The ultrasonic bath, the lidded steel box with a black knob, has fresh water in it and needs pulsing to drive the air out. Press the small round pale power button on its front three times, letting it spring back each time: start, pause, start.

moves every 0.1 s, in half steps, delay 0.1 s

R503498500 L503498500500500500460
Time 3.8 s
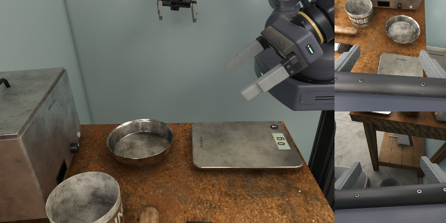C530 R502555506501554416402485489110e563476563 L523554368420560498498500600110e602461410

L487504506500500500460
L465510515500500497460
L442516528500498494500
L424518539499498493460
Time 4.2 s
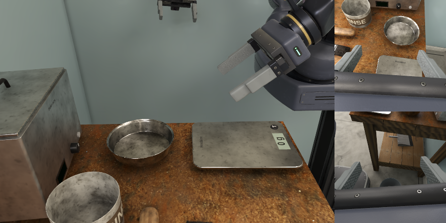C530 R502555506501554416402485489110e563476563 L517555370421561498498500600096e601461409

L416520544500498492460
L414518545502498493460
L414518545500498494460
L414518545499498493460
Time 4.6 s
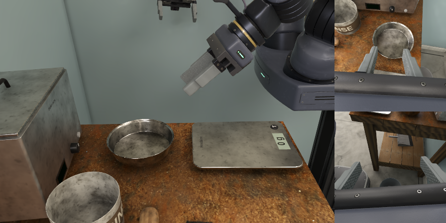C530 R502555506501554416402485489110e563476563 L498560379425566498496500600038e594464400

L422516538500498494469
L427516536500498494500e433518485
L435518532500498494500e426512510
L430522533500500494500e417514524
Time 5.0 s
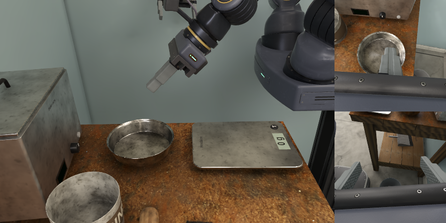C530 R502555506501554416402485489110e563476563 L481565388428570497495500600000e580468393

L420528531499498493500e407522522
L419538527499498493500e409532515
L427544520500498494500e417540507
L444540510500498494500e435538502
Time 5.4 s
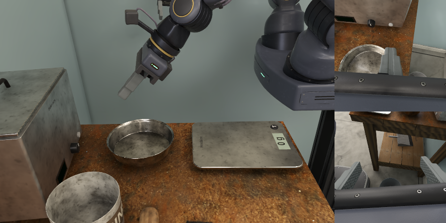C530 R502555506501554416402485489110e563476563 L464573394432574496494500600000e561473397

L463532504e453530499
L484516501e476516497
L496504498500500500500e490508498
L501498499e497502500
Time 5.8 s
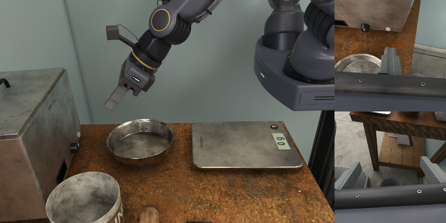C530 R502555506501554416402485489110e563476563 L456579395434575495493500600000e551479396

hold
hold
hold
L504498502
L504496502
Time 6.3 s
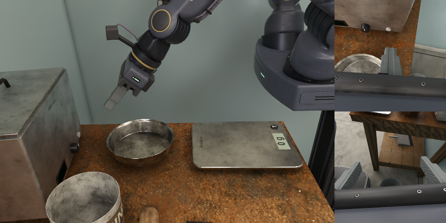C530 R502555506501554416402485489110e563476563 L456579395434575495493500600000e551479397

hold
hold
hold
L480528496
L459554491
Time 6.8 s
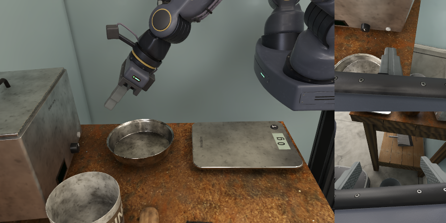C530 R502555506501554416402485489110e563476563 L456578395434575495493500600000e551479397

R500500500 L454560491
L462548491
L469538493
L473530494500502500500
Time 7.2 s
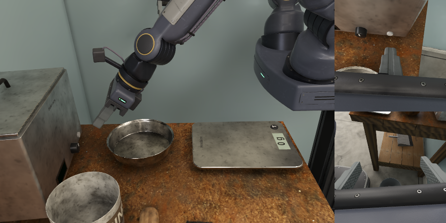C530 R502555506501554416402485489110e563476563 L447590393435575495493500600000e539489397

L479520497
L483512496
L484506501
L486502499
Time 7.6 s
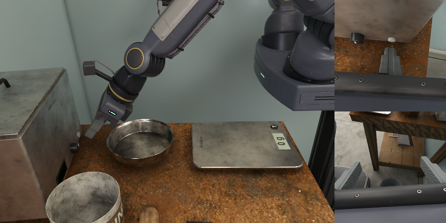C530 R502555506501554416402485489110e563476563 L442595392435576496494500600000e536495393

L483498499
L486498499
hold
L499496501
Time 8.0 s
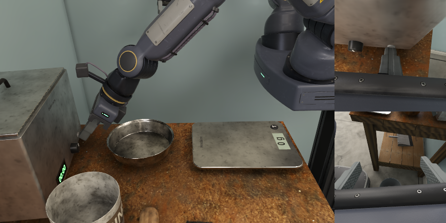C530 R502555506501554416402485489110e563476563 L438597391435576496494500600000e535499391

L511496503
L522496504
L513496502
L494498500
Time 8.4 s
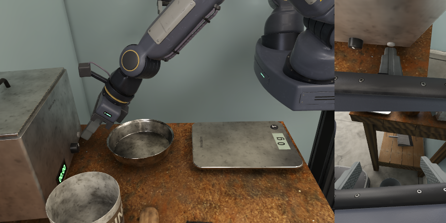C530 R502555506501554416402485489110e563476563 L441596392435576496494500600000e535497393

L487500498
L486500499
hold
L499496501
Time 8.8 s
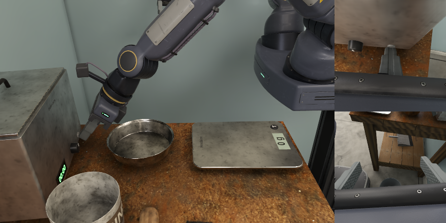C530 R502555506501554416402485489110e563476563 L438597391435576496494500600000e534499391

L511496501
L523496501
L513496502
L494498503
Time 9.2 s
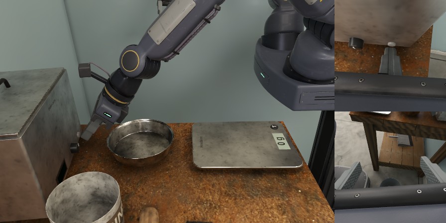C530 R502555506501554416402485489110e563476563 L440596391435576496494500600000e535497392

L486500499
L486500499
hold
L499494501
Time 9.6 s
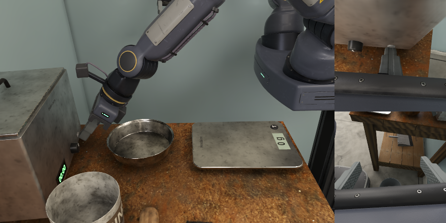C530 R502555506501554416402485489110e563476563 L438597391435576496494500600000e535499391

L511496501
L524498503
L521496503
hold
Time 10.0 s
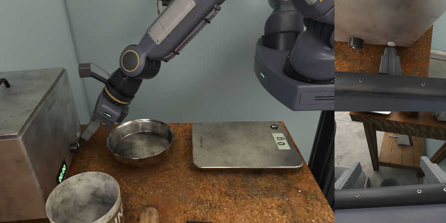C530 R502555506501554416402485489110e563476563 L441596392435576496494500600000e535497392

hold
hold
L517480501500500503540
L535460503500500506540
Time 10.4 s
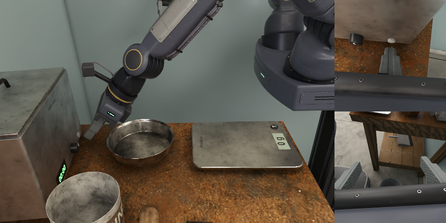C530 R502555506501554416402485489110e563476563 L442596392435575496494500600000e535496393

L551440505500500506540
L559432506500500506540
L562430503500500506540
L558436504500500503540
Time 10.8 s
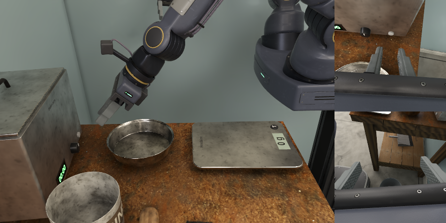C530 R502555506502554416402485489110e563476563 L453583392431572496494500600035e543483401

L547450504500500503540
L534464502500500503540
L520482504500500500539
L507496502500500500500
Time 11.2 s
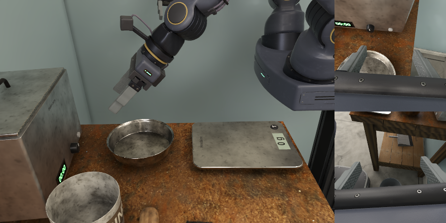C530 R502555506502554416402485489110e563476563 L462573393429571496494500600093e555474403

hold
hold
hold
hold
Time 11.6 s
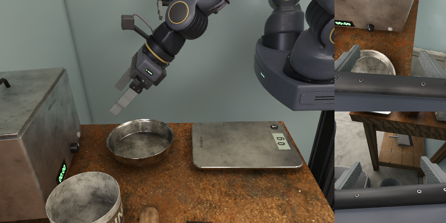C530 R502555506501554416402485489110e563476563 L462573393429571496494500600110e556473403

hold
hold
hold
hold
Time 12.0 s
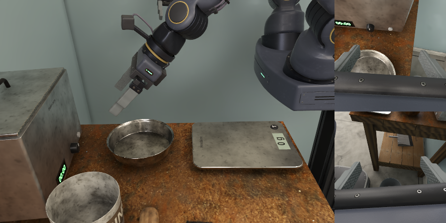C530 R502555506501554416402485489110e563476563 L462573393429571496494500600110e556473403

hold
hold
hold
hold
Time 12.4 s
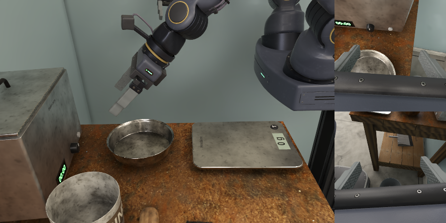C530 R502555506501554416402485489110e563476563 L462573393429571496494500600110e556473403

done
